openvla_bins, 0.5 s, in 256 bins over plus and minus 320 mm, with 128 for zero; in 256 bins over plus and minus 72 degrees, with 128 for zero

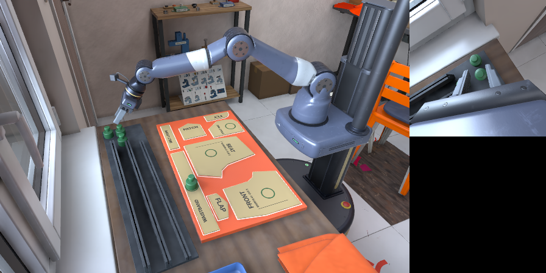R -337 -74 1122, -57 69 44, -12 -60 79, 38. Base. Camera 1450, 0 -79 -61

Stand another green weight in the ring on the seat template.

128 140 137 127 128 128 88 128 128 128
